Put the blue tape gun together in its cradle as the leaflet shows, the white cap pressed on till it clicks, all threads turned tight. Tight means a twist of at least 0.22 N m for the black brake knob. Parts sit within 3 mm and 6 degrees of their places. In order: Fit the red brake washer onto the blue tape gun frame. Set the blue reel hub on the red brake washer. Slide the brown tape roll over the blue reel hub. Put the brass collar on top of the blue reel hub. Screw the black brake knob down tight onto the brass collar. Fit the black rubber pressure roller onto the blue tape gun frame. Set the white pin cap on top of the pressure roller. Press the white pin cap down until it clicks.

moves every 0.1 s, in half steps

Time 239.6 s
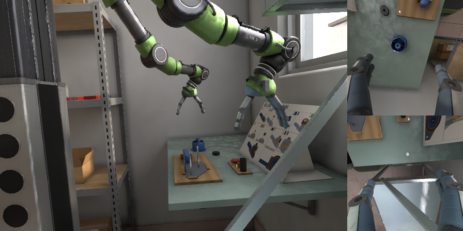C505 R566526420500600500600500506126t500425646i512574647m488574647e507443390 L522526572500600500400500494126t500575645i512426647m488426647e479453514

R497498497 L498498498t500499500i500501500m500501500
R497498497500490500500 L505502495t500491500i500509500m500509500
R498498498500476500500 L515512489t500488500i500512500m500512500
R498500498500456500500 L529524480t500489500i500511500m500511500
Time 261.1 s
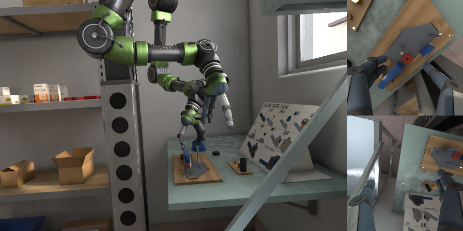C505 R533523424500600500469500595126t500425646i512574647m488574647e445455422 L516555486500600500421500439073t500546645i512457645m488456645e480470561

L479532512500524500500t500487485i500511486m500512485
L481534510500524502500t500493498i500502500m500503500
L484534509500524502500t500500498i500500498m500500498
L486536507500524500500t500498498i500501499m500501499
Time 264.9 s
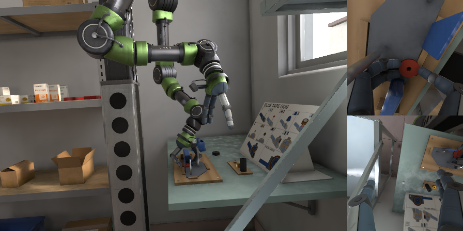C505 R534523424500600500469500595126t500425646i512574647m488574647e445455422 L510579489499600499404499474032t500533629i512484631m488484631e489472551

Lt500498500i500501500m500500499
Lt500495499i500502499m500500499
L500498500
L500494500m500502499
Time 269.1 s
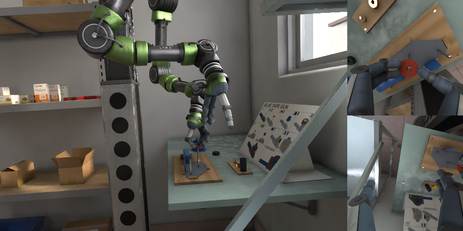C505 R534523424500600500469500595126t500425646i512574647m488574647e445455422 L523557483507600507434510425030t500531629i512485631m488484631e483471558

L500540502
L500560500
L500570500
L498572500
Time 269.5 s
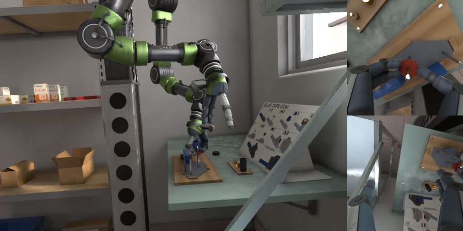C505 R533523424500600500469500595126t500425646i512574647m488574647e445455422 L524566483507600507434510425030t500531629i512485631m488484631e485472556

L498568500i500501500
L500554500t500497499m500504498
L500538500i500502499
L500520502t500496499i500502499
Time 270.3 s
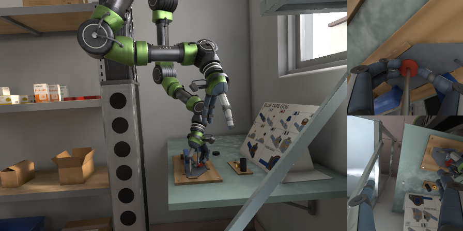C505 R534523424500600500469500595126t500425646i512574647m488574647e445455422 L523577483507600507434510425030t500531629i512485631m488484631e489472551

Li500501499
L500502500i500501500
L500508500
L500508500
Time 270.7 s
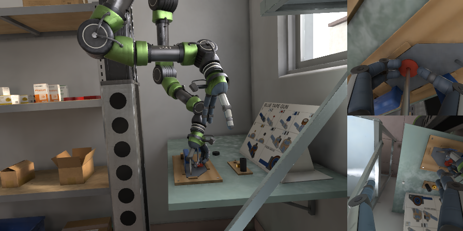C505 R534523424500600500469500595126t500425646i512574647m488574647e445455422 L523577483507600507434510426030t500531629i512485631m488484630e489472551

hold
hold
Lm500502499
Lt500499500i500501500m500501500
L500500500t500501500i500499500m500499500
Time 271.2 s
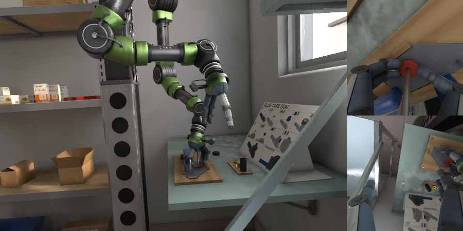C505 R533523424500600500469500595126t500425646i512574647m488574647e445455422 L523578483507600506434510426030t500531629i512485631m488483631e489472550

L500496500t500502502i500498500m500498500
L500480500t500504504i500496500m500496500
L500460502t500506508i500491500m500491500
L500432502t500505506i500485500m500486500
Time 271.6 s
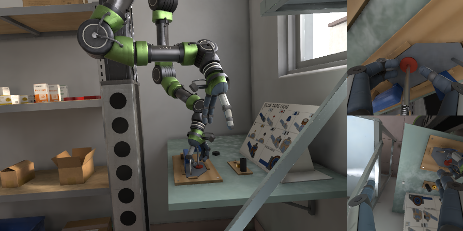C505 R534523424500600500469500595126t500425646i512574647m488574647e445455422 L523574483507600507434510426042t500537635i512479631m488477631e488472552

L500408500t500501501
L500398500t500497496
L500398500t500495493
L500418502i500499499
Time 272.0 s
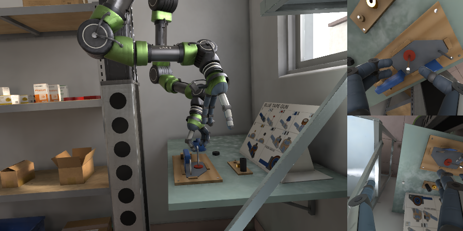C505 R533523424500600500469500595126t500425646i512574647m488574647e445455422 L523557483507600506434510425048t500534631i512468631m488468631e483471558

L500440500
L500466500
hold
hold
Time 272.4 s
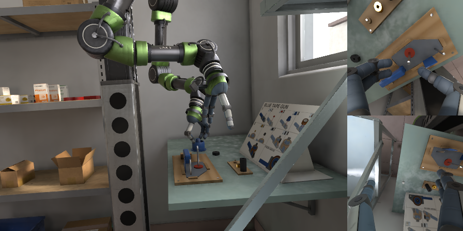C505 R534523424500600500469500595126t500425646i512574647m488574647e445455422 L523551483507600507434510426047t500533629i512468630m488468631e482471560

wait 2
Lt500506506i500495505m500495505
Lt500519515i500482514m500482514
Lt500533516i500467516m500468516
Lt500532510i500465510m500466510
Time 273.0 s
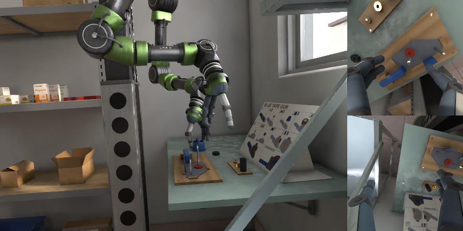C505 R534523424500600500469500595126t500425646i512574647m488574647e445455422 L523551483507600507434510426099t500558645i512442646m488442646e482471560

Lt500520503
Lt500511499m500490499
hold
Li500499500
L499500504500502500500t500496500i500504500m500504500
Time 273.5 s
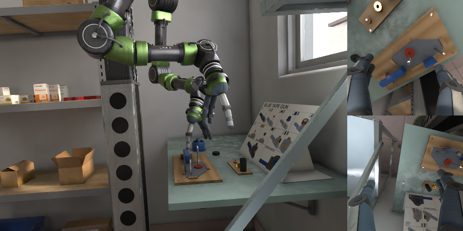C505 R534523424500600500469500595126t500425646i512574647m488574647e445455422 L523551483507600507434510425126t500574645i512426647m488427646e482471560

L502500527496514499500t500488500i500512500m500512500
L504500554491528496500t500488500m500512500
L506500583487542493500t500489500i500510500m500511500
L506500602484552488500t500498500i500499500m500500499
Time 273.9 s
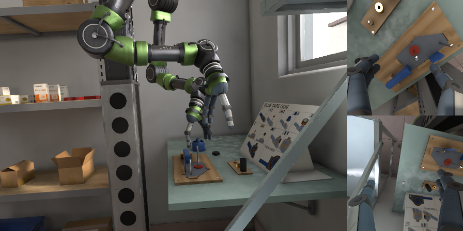C505 R534523423500600500469500595126t500425646i512574647m488574647e445455422 L524551489509600503427508432107t500563646i512438647m488439647e477469563

L505500614487558487500t500492501i500506501m500506501
L506502618491560486500t500498500i500502500m500503500
L508502621500562484500t500497499i500503499m500505500
L507504623508564483500t500499499i500502499
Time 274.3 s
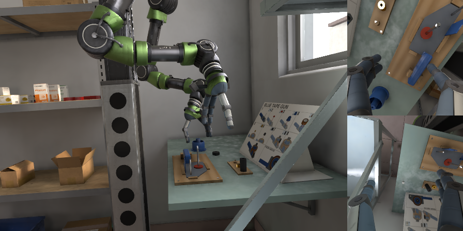C505 R533523424500600500469500595126t500425646i512574647m488574647e445455422 L526551511516598489407511464097t500557646i512442647m488444647e462466561

L509504627518566485500i500503500
L509506633525564491500t500490501i500507501m500507501
L511506636529560498500t500500501i500502500m500499500
L512508638532550505500t500502500m500499500
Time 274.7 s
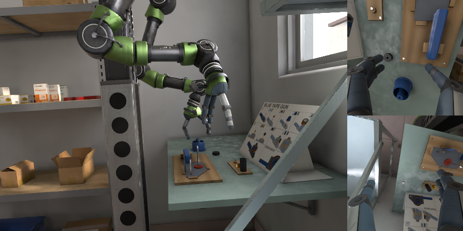C505 R533523424500600500469500595126t500425646i512574647m488574647e445455422 L528552533519598492402519503087t500552646i512447647m488448647e455464551

L514510638528534512500
L515512636520520519500
L515516633512508521500
L513522626505502524500
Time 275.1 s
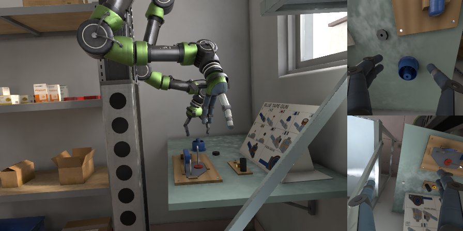C505 R533523424500600500469500595126t500425646i512574647m488574647e445455422 L530554556510600501403509520093t500556646i512445647m488446647e462467539

L510526603500500518500
L508526574499500514500
L505520542
L504510519501500504500
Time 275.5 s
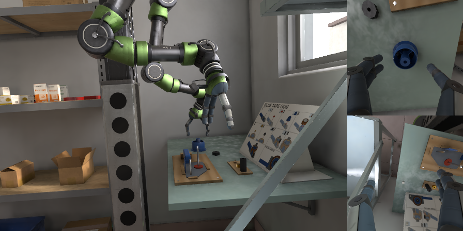C505 R534523424500600500469500595126t500425646i512574647m488574647e445455422 L531558570500600500402500520093t500556646i512445647m488446647e474470536

hold
hold
hold
hold
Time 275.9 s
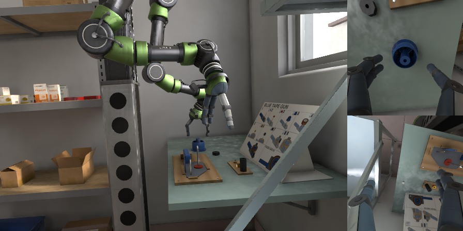C505 R533523424500600500469500595126t500425646i512574647m488574647e445455422 L531559571500600500402500520093t500556646i512445647m488446647e475470537

hold
hold
L502500500
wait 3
L500520500
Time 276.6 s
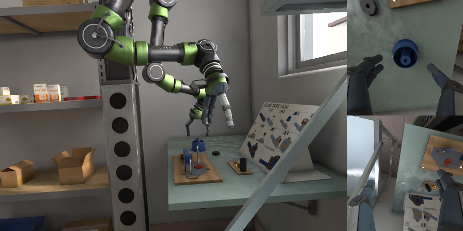C505 R534523424500600500469500595126t500425646i512574647m488574647e445455422 L531559571500600500402500520093t500556646i512445647m488446647e475471537

L498540500
L498558500
L498562500500500498500
L500556500
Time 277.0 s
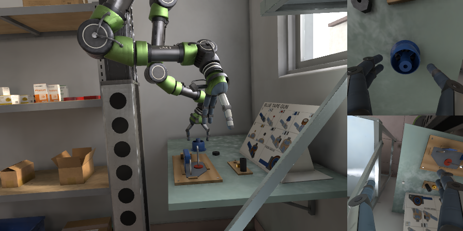C505 R533523424500600500469500595126t500425646i512574647m488574647e445455422 L531566571500600500402500520094t500556646i512445647m488446647e478471538

L498546500
L500528500
hold
hold
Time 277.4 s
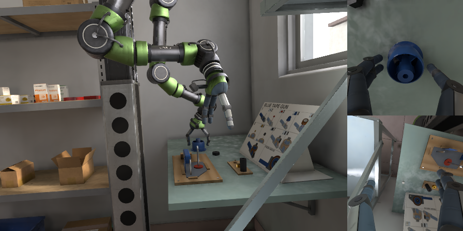C505 R534523424500600500469500595126t500425646i512574647m488574647e445455422 L531573571500600500402500520094t500556646i512445647m488446647e481472539

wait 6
Lt500496500i500504500m500504500
hold
Lt500496500i500504500m500504500
Lt500496500i500505500m500504500
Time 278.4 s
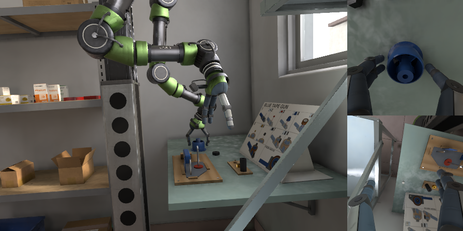C505 R534523424500600500469500595126t500425646i512574647m488574647e445455422 L531573571500600500402500520086t500552646i512449647m488449647e481472539

Lt500496500m500504500
Lt500495500i500505500m500504500
Lt500495500i500505500m500504500
Lt500495500i500505500m500504500
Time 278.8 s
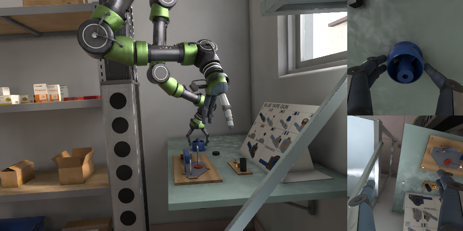C505 R534523424500600500469500595126t500425646i512574647m488574647e445455422 L531573571500600500402500520075t500547646i512455647m488454647e481472539

Lt500495500i500505500m500505500
Lt500495500i500505500m500505500
Lt500500499i500505500m500505500
Lt500501500i500499500m500500499
Lt500488499i500508499m500507499
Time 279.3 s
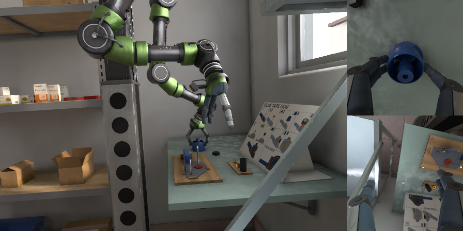C505 R534523424500600500469500595126t500425646i512574647m488574647e445455422 L531573571500600500402500520070t500545645i512458647m488458646e481472539

Lt500475496i500516498m500515498
Lt500467492i500524496m500523496
Lt500470493
L499486496t500470492i500527495m500526495
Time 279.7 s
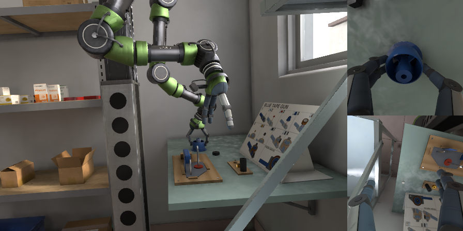C505 R534523424500600500469500595126t500425646i512574647m488574647e445455422 L531573571500600500402500520065t500541645i512458647m488459646e481472539

L496466489501500496500
L492444470504500493500
L488428442505500489500
L482424414503500486500
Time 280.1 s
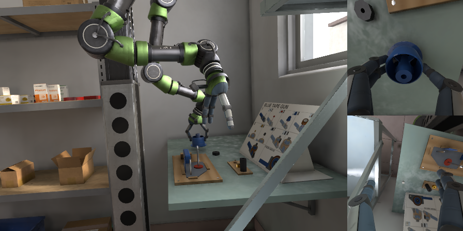C505 R534523424500600500469500595126t500425646i512574647m488574647e445455422 L530564564505600503402504520065t500540645i512458647m488459646e473470537

L480428395500500484500
L479438385495492485500
L479446383489478487500
L481454385483464492500
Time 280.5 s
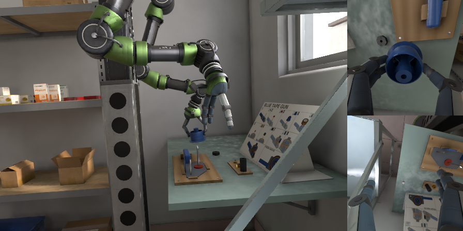C505 R533523424500600500469500595126t500425646i512574647m488574647e445455422 L527554547513599502402512516065t500540645i512458647m488459646e457465545

L481460391478452497500
L484464396477446503500
L483468400478442507500
L485472400481440510500
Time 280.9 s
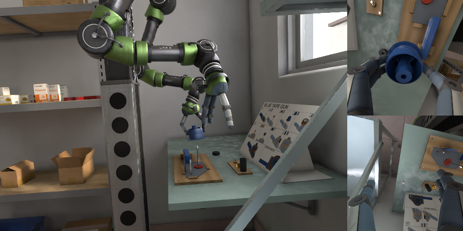C505 R533523424500600500469500595126t500425646i512574647m488574647e445455422 L523547527513599494403512480065t500540645i512458647m488459646e454463554

L485474400485438513500
L486476398488438516500
L486478397492438517500
L486480397497438516500
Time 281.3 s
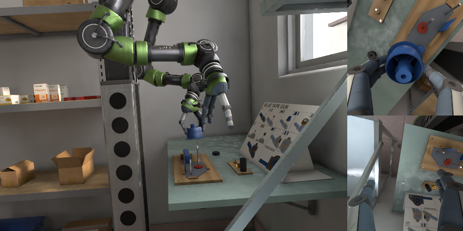C505 R533523424500600500469500595126t500425646i512574647m488574647e445455422 L520543510507599493416502446065t500540645i512458647m488459646e458464562

L485482394499436514500
L484488396503436513500
L484492398506438512500
L487500413504448509500
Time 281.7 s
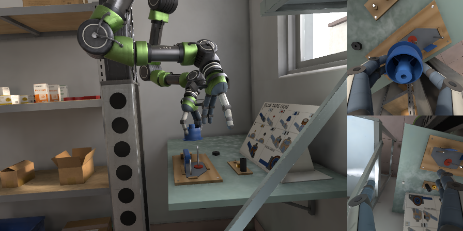C505 R533523424500600500469500595126t500425646i512574647m488574647e445455422 L517541493502600498441500419065t500540645i512458647m488459646e468466570

L490508436503460507500
L495510460501474504500
L499508479500484502500
L498506489500492500500
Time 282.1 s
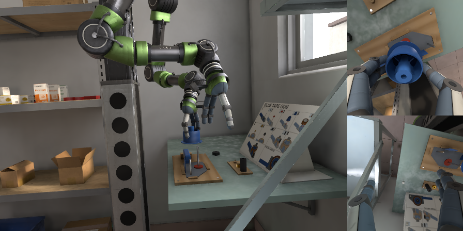C505 R534523424500600500469500595126t500425646i512574647m488574647e445455422 L516542486500600499453499412065t500540645i512458647m488459646e475467570

hold
hold
hold
L518502492502500500500
L535506483
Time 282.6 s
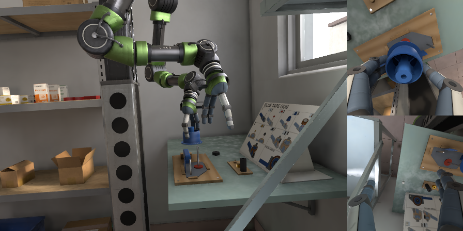C505 R533523424500600500469500595126t500425646i512574647m488574647e445455422 L516543485500600500455500411065t500540645i512458647m488459646e476467569

L537506480504500501500
L528506486
L514508493
L504514499
